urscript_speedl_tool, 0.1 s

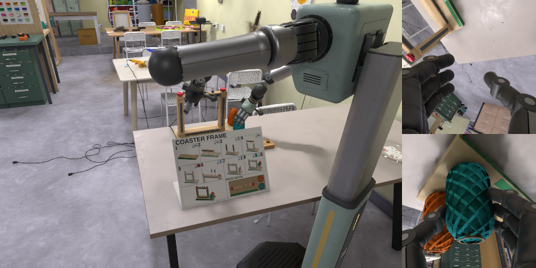R 248 746 1514, -39 90 20, -45 0 -89, 55, tips 0 -36 145, 23 32 146, 0 37 147, -23 31 146. L -48 488 1113, -24 82 53, -34 44 -83, 40, tips 0 30 145, 23 -28 146, 0 -28 146, -23 -27 147. Base. Camera 1594, 0 49 87, 100 -1 0

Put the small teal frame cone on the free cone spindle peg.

speedl(in_tool([0.010, -0.004, 0.008, 0.00, 0.00, 0.00]), a=5) # right
rq_move(175) # right
set_thumb([0.000, 0.000, 0.000]) # right
set_index([0.000, 0.000, 0.000]) # right
set_middle([0.000, 0.000, 0.000]) # right
set_ring([0.000, 0.000, 0.000]) # right
speedl(in_tool([0.000, 0.000, 0.000, 0.00, 0.00, 0.00]), a=5) # left
rq_move(173) # left
set_thumb([0.000, 0.000, 0.000]) # left
set_index([0.000, 0.000, 0.000]) # left
set_middle([0.000, 0.000, 0.000]) # left
set_ring([0.000, 0.000, 0.000]) # left
set_base([0.000, 0.000, 0.00])
